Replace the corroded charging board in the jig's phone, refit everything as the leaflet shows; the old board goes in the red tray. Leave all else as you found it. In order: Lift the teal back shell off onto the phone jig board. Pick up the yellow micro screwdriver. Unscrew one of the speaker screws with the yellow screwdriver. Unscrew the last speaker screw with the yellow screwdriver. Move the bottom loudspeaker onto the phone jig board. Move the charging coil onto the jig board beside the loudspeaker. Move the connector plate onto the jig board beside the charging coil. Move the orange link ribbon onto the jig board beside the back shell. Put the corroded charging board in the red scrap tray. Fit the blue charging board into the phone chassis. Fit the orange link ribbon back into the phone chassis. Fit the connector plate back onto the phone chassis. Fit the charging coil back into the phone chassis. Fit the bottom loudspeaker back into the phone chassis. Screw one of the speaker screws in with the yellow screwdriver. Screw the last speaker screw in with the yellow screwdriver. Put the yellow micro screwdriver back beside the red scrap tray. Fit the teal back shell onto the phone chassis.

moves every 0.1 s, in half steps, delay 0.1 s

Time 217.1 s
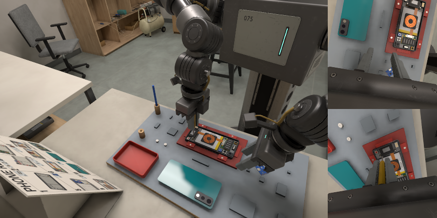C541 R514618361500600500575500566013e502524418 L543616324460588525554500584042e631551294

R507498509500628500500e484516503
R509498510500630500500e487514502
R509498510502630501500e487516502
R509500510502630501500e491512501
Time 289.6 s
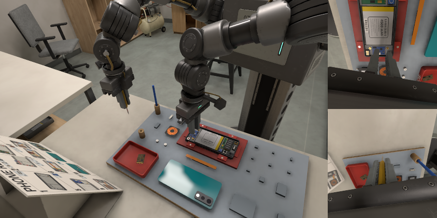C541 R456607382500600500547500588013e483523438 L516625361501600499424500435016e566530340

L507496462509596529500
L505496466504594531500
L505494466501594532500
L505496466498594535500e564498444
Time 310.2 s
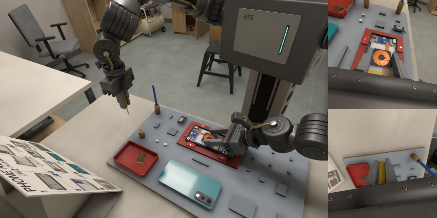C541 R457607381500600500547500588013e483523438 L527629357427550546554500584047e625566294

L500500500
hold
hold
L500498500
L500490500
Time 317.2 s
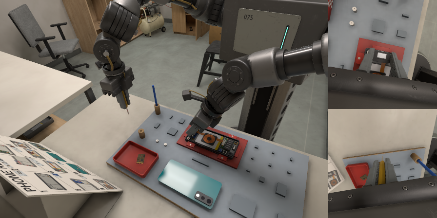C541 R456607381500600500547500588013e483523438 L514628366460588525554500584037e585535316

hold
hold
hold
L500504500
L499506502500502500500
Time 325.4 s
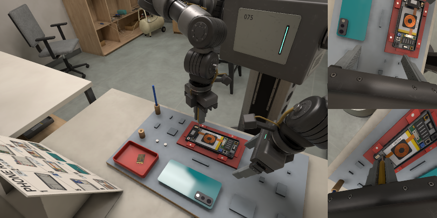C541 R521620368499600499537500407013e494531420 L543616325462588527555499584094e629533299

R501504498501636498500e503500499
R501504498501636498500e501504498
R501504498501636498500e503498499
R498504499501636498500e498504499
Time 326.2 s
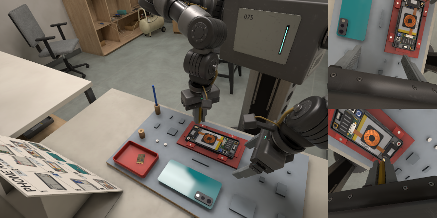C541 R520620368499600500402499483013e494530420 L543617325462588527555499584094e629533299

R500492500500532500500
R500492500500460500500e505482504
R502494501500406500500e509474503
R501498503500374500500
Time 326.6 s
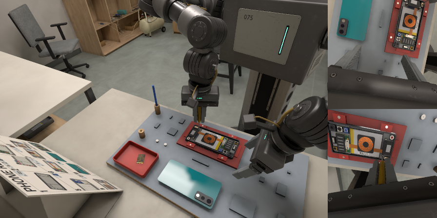C541 R520619368500600500401500511013e494531420 L543617324462588527555498584094e629533299

R503500503500368500500
R502500501500366500500
R502500501500366500500
R501498503500366500500
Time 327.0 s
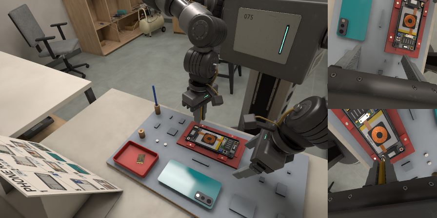C541 R521619368500600500426500432013e496526420 L543617325462588527555498584094e629533299

R501498504500368500500
R499498504498366499500e520470505
R501500503498366499500
R499500502499366502500
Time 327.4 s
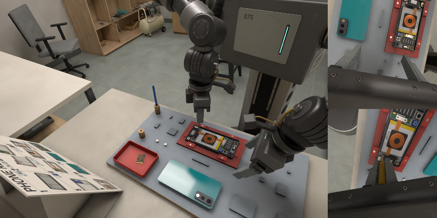C541 R521619368500600500506500400013e499522421 L543617325462588527555499584094e629533299

R499500502499366502500
R499500502500364500500e523472500
R497498501500366500500
R497498501500366500500
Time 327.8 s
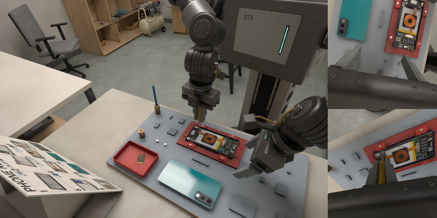C541 R521619369499600500581500442013e503517421 L543616325462588527555499584094e629533299

R497500501500366500500e510490501
R497500501500366500500e501498503
R496500499500366500500e499500502
R496500499500366500500e497502501
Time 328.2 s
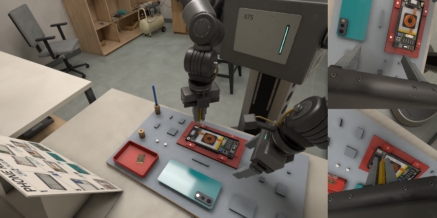C541 R520619369499600500596501527013e506514421 L543617325462588527555499584094e629533299

R499498497500366500500
R501500498500366500500e498502499
R501500498500366500500e498502499
R498500499500366500500e494506500
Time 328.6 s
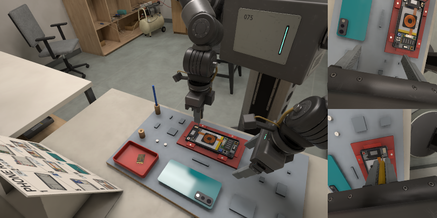C541 R520619368499600500540501592013e507513421 L543616325462588527555499584094e629533299

R499500497500374500500
R501498498500416500500
R502500501500462500500
hold
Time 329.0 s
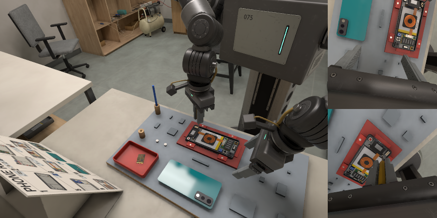C541 R520619368500600500463500593013e507513420 L543617325462588527555498584094e629533299

hold
R500500500500500500500
hold
hold
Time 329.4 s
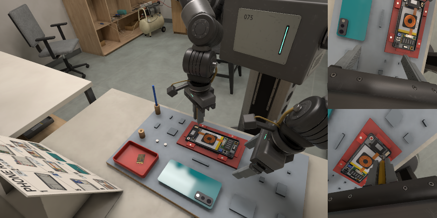C541 R520619368500600500460500592013e507513421 L543617325462588527555498584094e629533299

R500502500
R500506500
R500508500
R500508500500508500500
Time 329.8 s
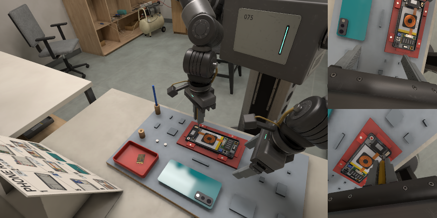C541 R520619368500600500460500592013e507514420 L543617325462588527555499584094e629533299

R500504500500548500500
R499504502500594500500
R499504502501626498500
R499504502501634498500
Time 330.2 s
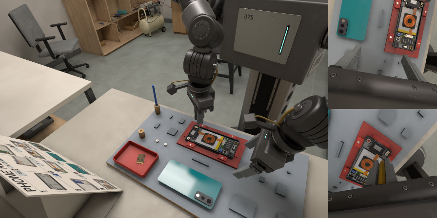C541 R520620368499600500487500599013e505515420 L543616325461588527555499584094e629533299

R501504503500636500500
R501504503500638500500
R501504503500636500500e478526501
R501504503501636498500
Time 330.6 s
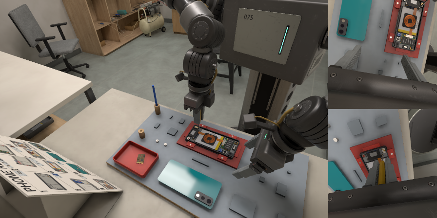C541 R520620368499600500569501573013e500521421 L543617325462588527555499584094e629533299

R503504503500634500500
R504504501500636500500
R504504501501636498500
R502504501501636498500e487528495
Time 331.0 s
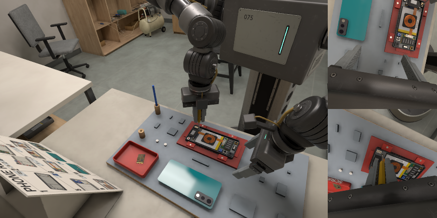C541 R520620369499600499600501493013e496526421 L543617325462588527555499584094e629533299

R502504501501634498500
R503504499501634498500e493520495
R503504499501636498500e499510496
R501504498501636498500
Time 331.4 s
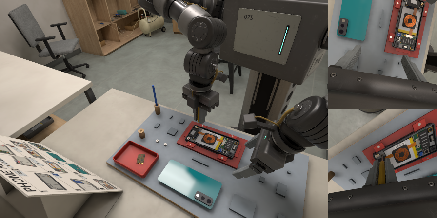C541 R521620368500600499557500418013e494530420 L543617325462588527555499584094e629533299

R501504498501636498500e501502496
R501504498501636498500
R501504498501636498500e506498496
R501504498501636498500e501504498
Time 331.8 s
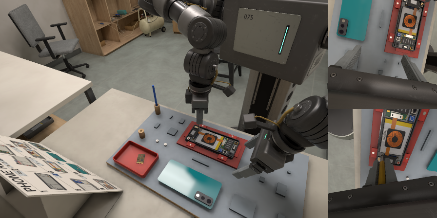C541 R521620368500600499472499404013e494531420 L543616325462588527555499584094e629533299

R501504498501634498500e504496499
R498504499501634498500e498504499
R498504499501636498500
R498502499501628498500e496504501
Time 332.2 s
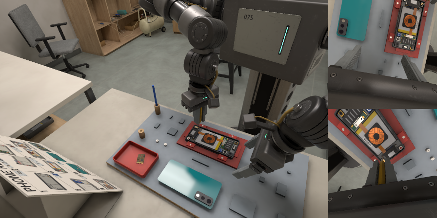C541 R521620368499600500408499461013e494531420 L543617325462588527555499584094e629533299

R500498500500586500500
R500492500500530500500
R502492501500460500500e507482505
R502494501500406500500e513472505
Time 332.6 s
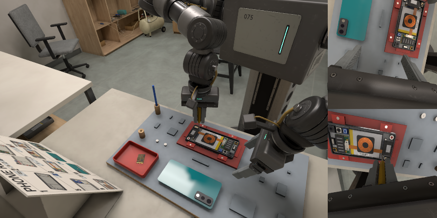C541 R520620368500600500402500519013e494531420 L543617325462588527555498584094e629533299

R501498503500374500500
R501498503500366500500
R501500503500366500500
R501500503500366500500
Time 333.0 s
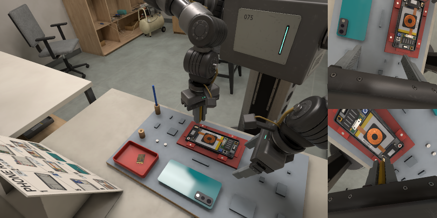C541 R521619368500600500413500450013e497526420 L543616325462588527555499584094e629533299

R501500503498368499500
R501498503498366499500
R501498504500366500500e520472503
R501500503500366500500
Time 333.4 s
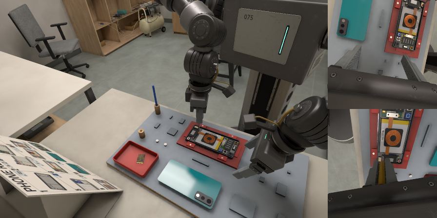C541 R521619368500600500484500401013e499522421 L543617325462588527555498584094e629533299

R499500502499366502500
R499500502498364499500e523472502
R497498503498364499500
R497500503500366500500
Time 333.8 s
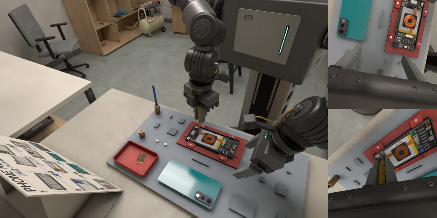C541 R521619368500600500567500425013e503517421 L543617324462588527555498584094e629533299

R497500501500366500500e511490500
R498500499500366500500e502498501
R498498499498366499500e497500501
R496500499500366500500e496502501
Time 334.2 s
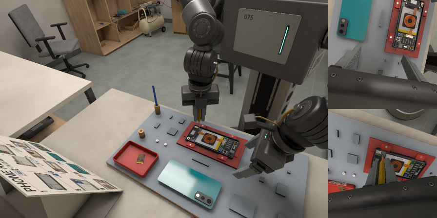C541 R520619369500600500600500505013e506514421 L543617325462588527555499584094e629533299

R496498499500366500500
R499500497500366500500e498504499
R501500498500366500500e500500500
R501500498500366500500e496506501
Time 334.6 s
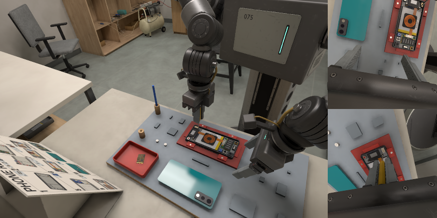C541 R520619368500600500559500581013e506514421 L543617325462588527555499584094e629533299

R498500499500366500500e503498499
R501500498500372500500
R500498500500416500500
R500500500500462500500
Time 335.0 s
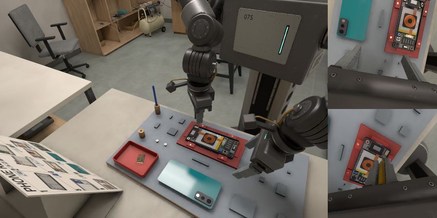C541 R520619368500600500476500597013e507514420 L543616325462588527555499584094e629533299

R500500500
hold
R500500500500500500500
hold
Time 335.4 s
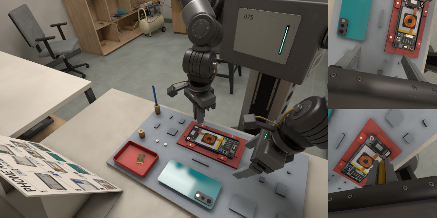C541 R520619368500600500460500592013e508513420 L543617325462588527555498584094e629533299

hold
R500502500
R499506502
R499508502
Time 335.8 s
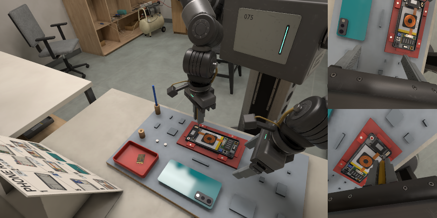C541 R520619368500600500460500592013e508513420 L543617325462588527555499584094e629533299

R501508503500508500500
R500504500500548500500
R499504502500594500500
R501504503500626500500
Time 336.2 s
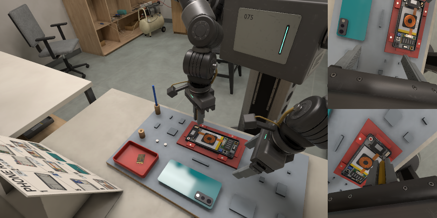C541 R520620368500600500469500595013e507514420 L543616325462588527555499584094e629533299

R501504503500636500500
R501504503500636500500
R501504503501636498500
R501504503501636498500e476526502
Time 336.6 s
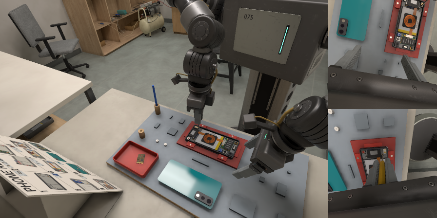C541 R520620368499600500551500586013e502519420 L543617325462588527555499584094e629533299

R501504503501636498500
R503504503500636500500
R504504501500636500500
R504504501500636500500
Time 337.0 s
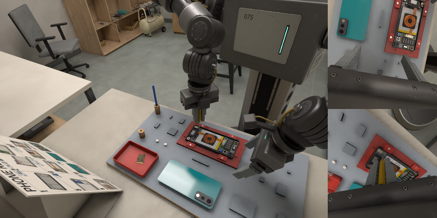C541 R520620369500600499599500515013e497524421 L543617325462588527555499584094e629533299

R502504501501636498500e486528497
R503504499501636498500
R503504499501636498500
R503504499501634498500e495516496
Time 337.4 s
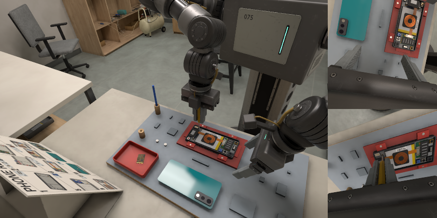C541 R521620369499600499573500432013e494529420 L543617325462588527555499584094e629533299

R503504499501636498500e499508497
R501504498501636498500e503498497
R501504498501636498500e501504496
R501504498501636498500e501502498
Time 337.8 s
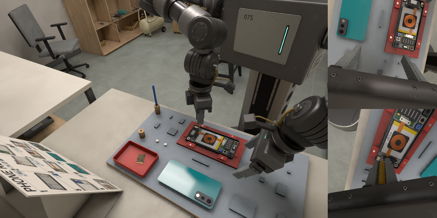C541 R521620368499600499494499400013e494531420 L543616325462588527555499584094e629533299

R501504498501634498500e501504498
R501504498501634498500e496508499
R498504499501634498500e498504499
R498504499501638498500
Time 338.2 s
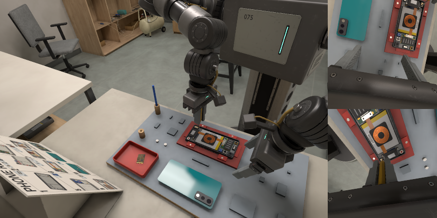C541 R521620368499600500419499441013e494531420 L543616325462588527555499584094e629533299

R498502499501628498500e491516501
R500498500501586498500
R500492500500530500500e495504502
R502492501500460500500
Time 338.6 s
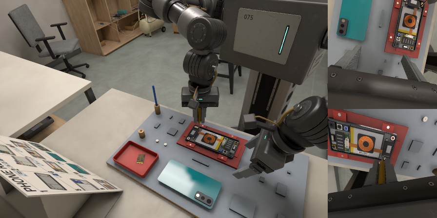C541 R520620368500600500401500517013e493533420 L543617325462588527555499584094e629533299

R502494501500406500500
R502498501500376500500
R502498501498368499500e511472504
R501500503498366499500
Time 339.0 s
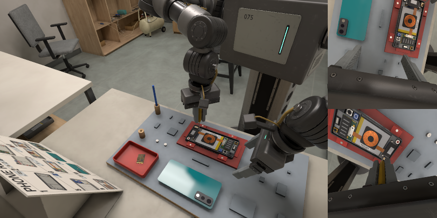C541 R521619368500600500404500471013e494531420 L543616325462588527555499584094e629533299

R503500503500366500500
R503500503499366502500e516472501
R501498503499366502500
R499500504500368500500
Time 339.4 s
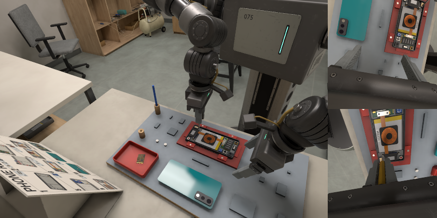C541 R521619368500600500463500407013e497526420 L543617325462588527555498584094e629533299

R499500504500366500500e518472504
R499500504498366499500
R499498502498366499500
R499498502500366500500e523472502
